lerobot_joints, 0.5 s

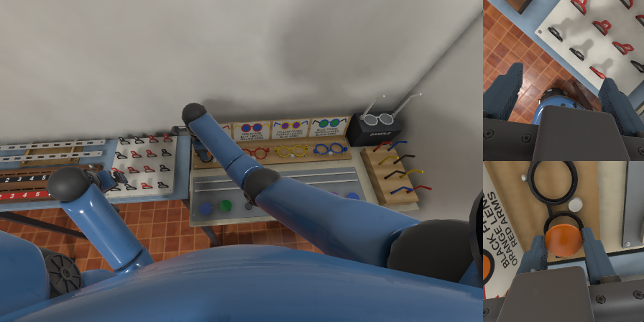R joints -35 38 54 0 -92 125, 548 113 48, 0 0 -100, -100 -1 0, 45. L joints 33 -8 136 0 -106 0, 369 399 155, 32 20 -93, 53 -85 0, 94. Torso joints 700. Base. Camera 95 -4 801, 47 -3 -88, -6 -100 0
{"right_j1.pos": -35.1, "right_j2.pos": 38.2, "right_j3.pos": 54.1, "right_j4.pos": 0.0, "right_j5.pos": -92.5, "right_j6.pos": 124.6, "right_grip.pos": 48, "left_j1.pos": 32.5, "left_j2.pos": -8.0, "left_j3.pos": 136.5, "left_j4.pos": 0.2, "left_j5.pos": -106.2, "left_j6.pos": -0.5, "left_grip.pos": 100, "t1.pos": 699.7, "forward.pos": 0.0, "left.pos": 0.0, "turn_left.pos": 0.0}

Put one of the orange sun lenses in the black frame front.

{"right_j1.pos": -35.2, "right_j2.pos": 38.6, "right_j3.pos": 50.4, "right_j4.pos": 0.0, "right_j5.pos": -89.0, "right_j6.pos": 124.7, "right_grip.pos": 42, "left_j1.pos": 32.5, "left_j2.pos": -8.0, "left_j3.pos": 136.5, "left_j4.pos": 0.2, "left_j5.pos": -106.2, "left_j6.pos": -0.5, "left_grip.pos": 100, "t1.pos": 699.8, "forward.pos": 0.0, "left.pos": 0.0, "turn_left.pos": 0.0}
